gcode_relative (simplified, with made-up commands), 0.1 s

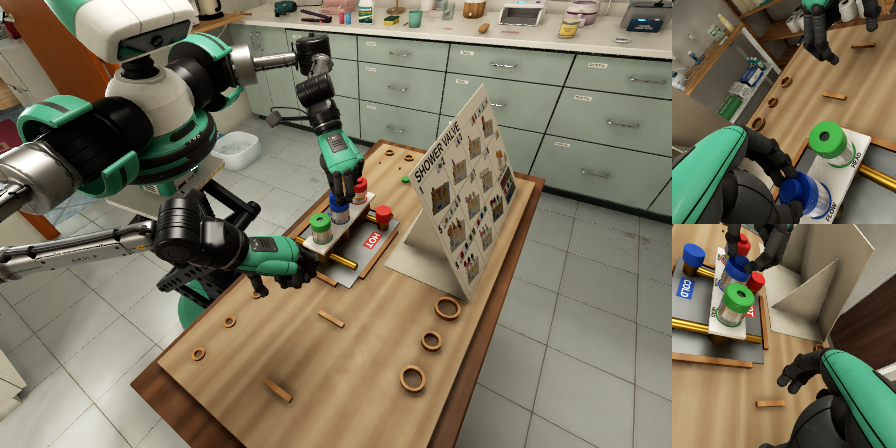R 498 -268 142, 0 0 -100, 72 70 0, 61, tips 15 9 125, 24 84 125, 6 85 125, -10 40 66, -22 39 60. L 517 -29 154, 0 -1 -100, -71 70 -1, 20, tips 14 -27 125, 24 -62 125, 6 -62 125, -10 -42 56, -22 -42 51. Base. Camera 738 -545 604, -30 66 -69, 94 34 -8

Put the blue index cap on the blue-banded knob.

T2 G91 G1 X0.2 Y1.0 Z6.8 A0.0 B0.0 C-0.5 S26.8
T2 M100 (thumb) 0.9 2.0 -1.1
T2 M100 (index) -0.1 -2.8 -0.4
T2 M100 (middle) 0.0 -2.1 -0.1
